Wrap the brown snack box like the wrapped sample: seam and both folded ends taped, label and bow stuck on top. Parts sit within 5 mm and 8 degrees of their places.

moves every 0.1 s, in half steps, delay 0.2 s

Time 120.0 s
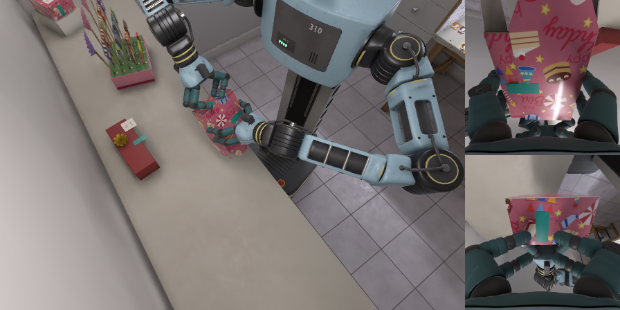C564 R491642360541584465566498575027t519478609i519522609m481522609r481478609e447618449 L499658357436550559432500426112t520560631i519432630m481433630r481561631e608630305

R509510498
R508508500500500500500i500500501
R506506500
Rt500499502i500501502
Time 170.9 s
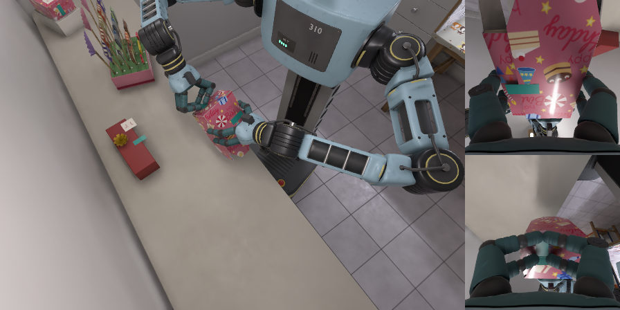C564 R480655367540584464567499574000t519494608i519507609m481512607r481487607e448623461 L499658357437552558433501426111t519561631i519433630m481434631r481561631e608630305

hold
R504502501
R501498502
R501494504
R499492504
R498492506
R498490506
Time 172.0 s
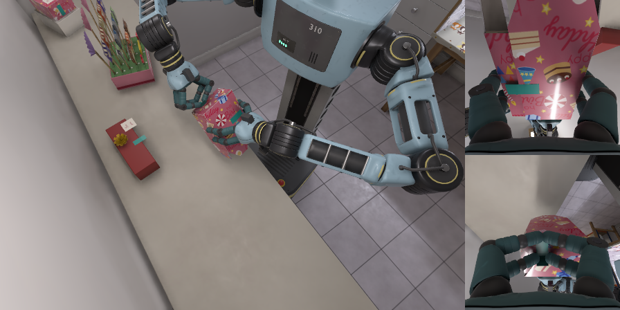C564 R479653368540585465567499574000t519494608i519507609m481511609r481488609e448622461 L499658357436550558433501426111t519561631i519433630m481434631r481561631e608630305

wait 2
R501496502
R501494502
R499492504
R499492504
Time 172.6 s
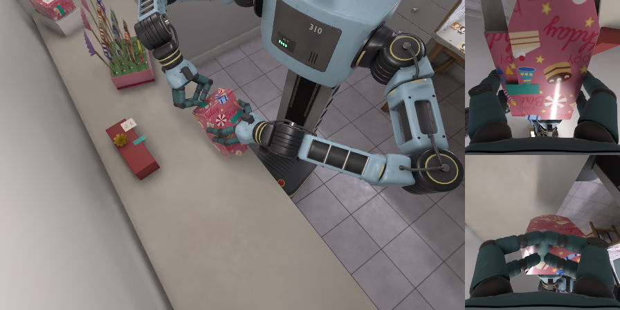C564 R478652368540585465567499574000t519494609i519507609m481510608r481489608e448622462 L499658357436550559432500426111t519561631i519433630m481434631r481561631e608630305

hold
R501496502
hold
hold
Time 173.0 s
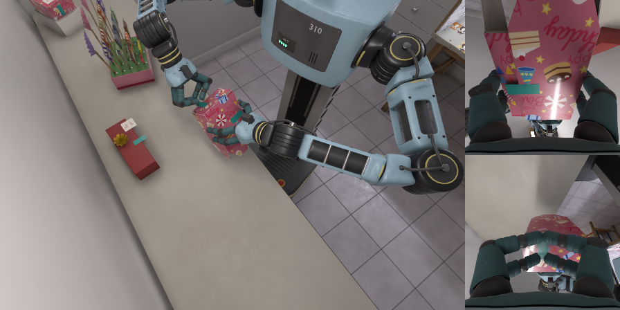C564 R478651369540585465567499574000t519494609i519507609m481510608r481489608e448622462 L499658357436550559432500426111t519561631i519433630m481434631r481561631e608630305

hold
R504496499497500497500i500499499
R505494497493500494500t500497500i500502499m500502500r500498500
R507492496490500491500t500490501i500509500m500507501r500493501
R507492496488500490500t500486500i500513500m500511501r500490501
R509492497488500490500
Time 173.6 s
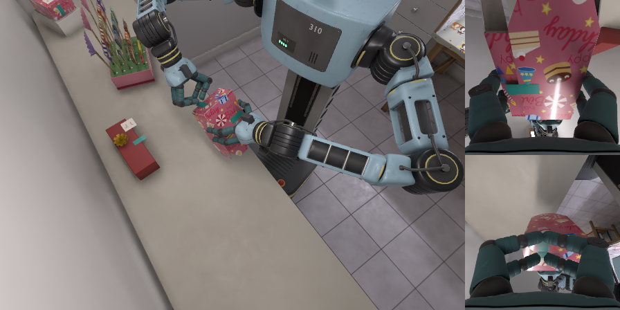C564 R478650368541584464567499574000t519494609i519507609m481510608r481489608e448622462 L499658357436550559432500426111t519561631i519433630m481434631r481561631e608630305

R509492497489500488500
R509492497491498489500t500498500
R508492494491500489500
R508492494491500489500
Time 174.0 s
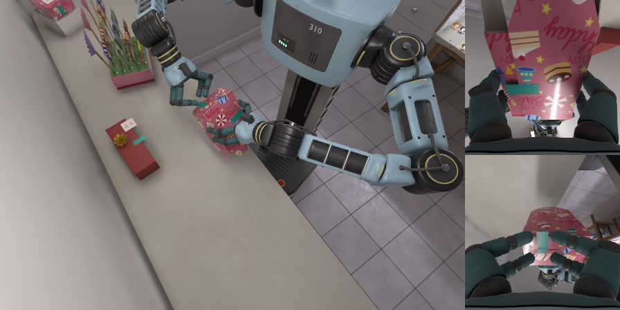C564 R479649367546579459567499574023t519480609i519519609m481520609r481480609e448623464 L499658357436550559432500426111t519561631i519433630m481434631r481561631e608630305

R507494496490500491500
R507494498492500493500
hold
hold
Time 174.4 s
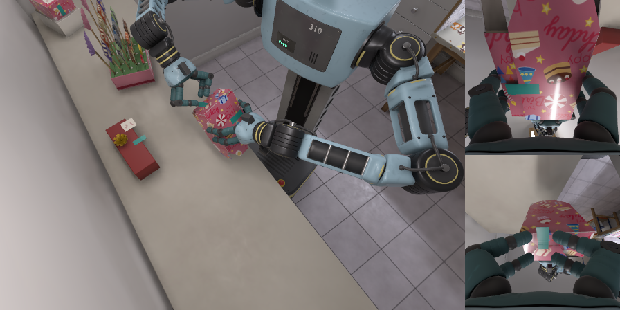C564 R480648366551573455567499574024t519480609i519520609m481521609r481479609e448624466 L499658357436550559432500426111t519561631i519433630m481434631r481561631e608630305

hold
R504504501
R504508501498500499500t500502499i500497498m500497498r500503498
R504512501t500500501i500500501m500499500r500501500
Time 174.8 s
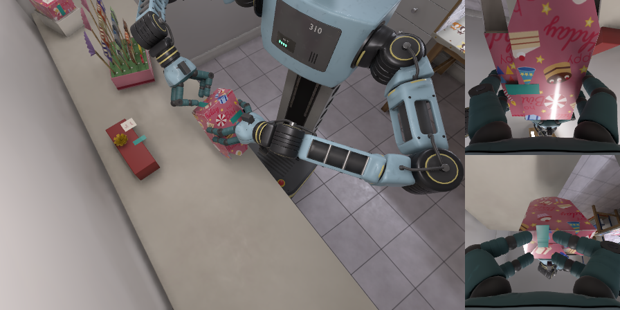C564 R481647366552572453567500574024t519480609i519520609m481521609r481479609e449624466 L499658357436550559432500426111t519561631i519433630m481434631r481561631e608630305

R504512501496500499500t500501499i500498499m500497499r500503499
R506510500t500502501i500498501m500498501r500502501
R507510498t500502499i500498499m500498499r500502499
R507506498500500500500t500503499i500496499m500497499r500503499 Li499535506m499538506r499469503
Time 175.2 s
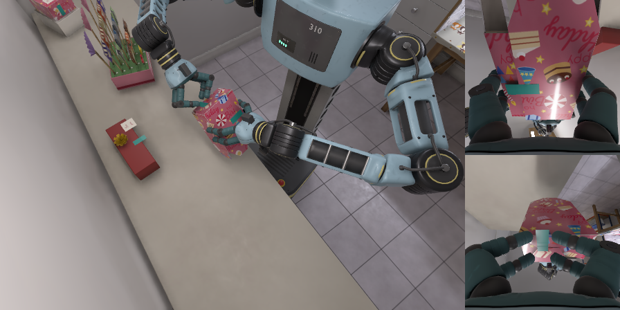C564 R481649366552571453567500574023t519480609i519519609m481519608r481481608e449624467 L499658357436550559432500426111t519561631i519433630m481434631r481561631e608630305

Rt500501500i500499500m500499500r500501500
Rt500502499i500497499m500497499r500503499
Rt500500501i500499500m500499500r500501500
Rt500502499i500497499m500497499r500503499
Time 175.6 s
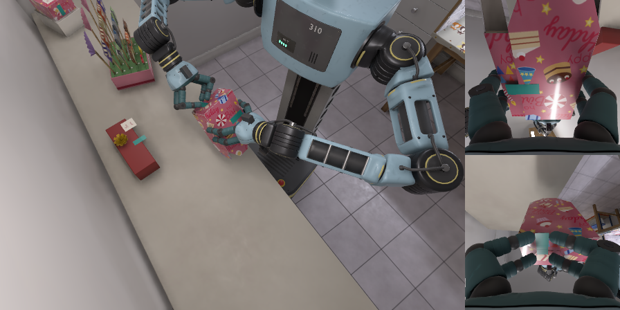C564 R482650365552570452567500574016t519484608i519516608m481516608r481484608e449625467 L499658357436550559432500426111t519561631i519433630m481434631r481561631e608630305

Rt500504501i500496501m500496501r500504501
hold
Rt500504501i500497502m500497502r500503502
Rt500498500i500502501m500496501r500504501
Rm500496500r500504500
Rm500495500r500505500
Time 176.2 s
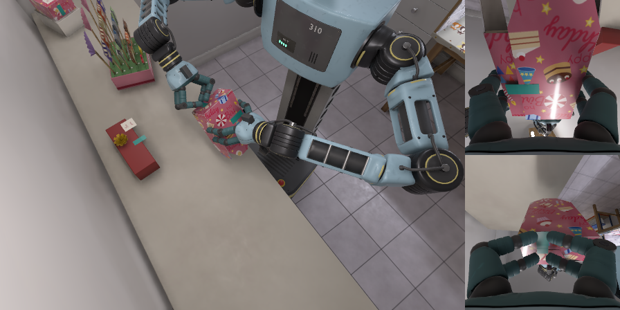C564 R482650365552570452567500574009t519487609i519513609m481512609r481488609e449625467 L499658357436550559432501426111t519561631i519433630m481434631r481561631e608630305

Rm500495500r500505500
Ri500499500m500499500r500501500
Rt500502499i500496498m500499498r500501498
Rt500504499i500494497m500497497r500503497
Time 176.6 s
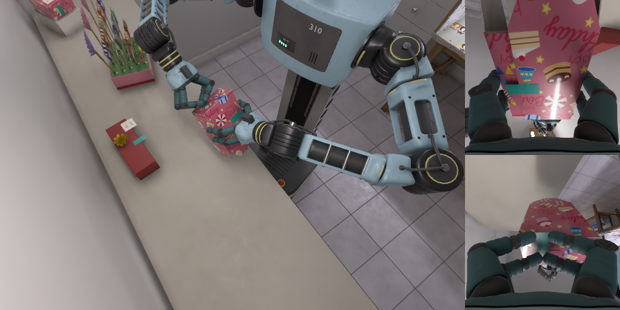C564 R482650365552570452567500574014t519484609i519515609m481507609r481493609e449625467 L499658357436550558433500426111t519561631i519433630m481434631r481561631e608630305

Lt500475503i499535506m499538505r499469503
Rt500501500i500498499m500498499r500502499
Rt500501500i500498500
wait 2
Rt500502499i500497498m500497498r500503498
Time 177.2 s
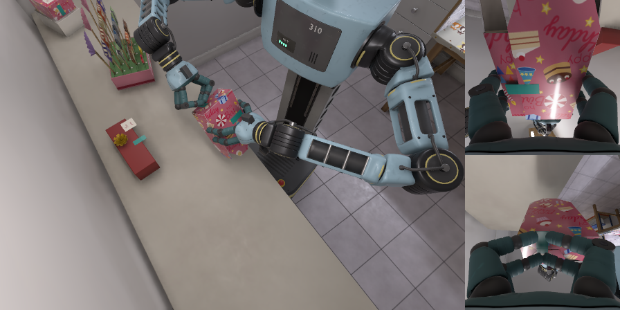C564 R482650365552571452567500574008t519487608i519511608m481506608r481493608e449625467 L499658357436550558433501426111t519561630i519433630m481434631r481561631e608630305

Rt500501499i500498499m500498499r500502499
R501498502
R501496502
R499494504t500501500
R499494504
R502492507502500501500
R504492507503500503500
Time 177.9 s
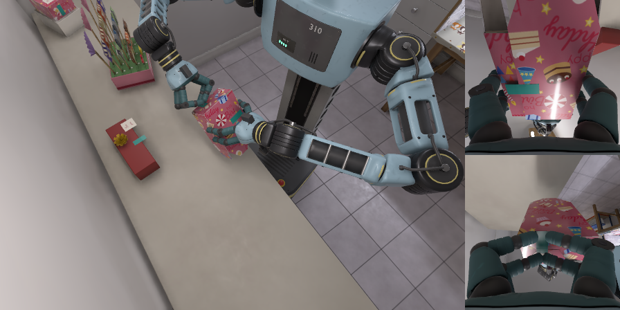C564 R481650366552570452567500574008t519487608i519511608m481506608r481494608e449625467 L499658357436550558433500426111t519561630i519433630m481434631r481561631e608630305

hold
Rt500502499
hold
hold
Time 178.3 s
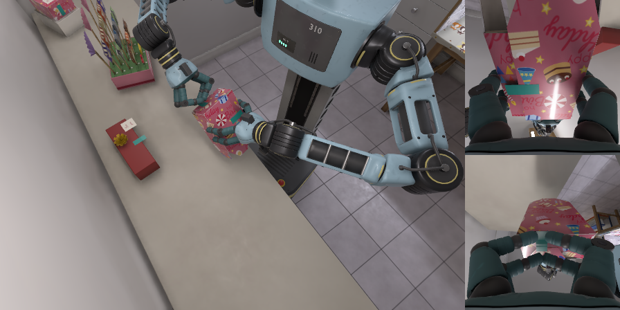C564 R481649366552572453567500574008t519487609i519511608m481506608r481494608e449624467 L499658357436550559432500426111t519561630i519433630m481434631r481561631e608630305

R502500501i500497498m500496498r500504498
R500502500t500503498
R499502502
R499502504
